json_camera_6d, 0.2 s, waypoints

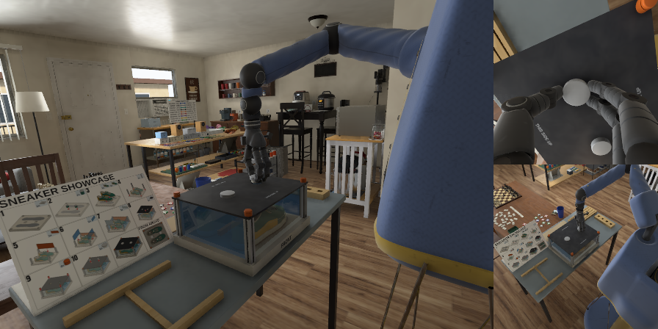R 35 40 1011, 8 97 22, 47 16 -87, 40, tips 0 -32 176, 15 30 178, -15 30 178. Base. Camera 476, -4 -97 -23
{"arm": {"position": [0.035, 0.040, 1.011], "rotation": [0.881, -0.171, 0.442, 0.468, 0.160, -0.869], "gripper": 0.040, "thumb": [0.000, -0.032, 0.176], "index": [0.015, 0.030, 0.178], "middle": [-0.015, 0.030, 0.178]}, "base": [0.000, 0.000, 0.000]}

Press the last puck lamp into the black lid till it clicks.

{"arm": {"position": [0.037, 0.048, 1.013], "rotation": [0.880, -0.175, 0.441, 0.468, 0.166, -0.868], "gripper": 0.025, "thumb": [0.000, -0.014, 0.170], "index": [0.015, 0.016, 0.174], "middle": [-0.015, 0.015, 0.174]}, "base": [0.000, 0.000, 0.001]}
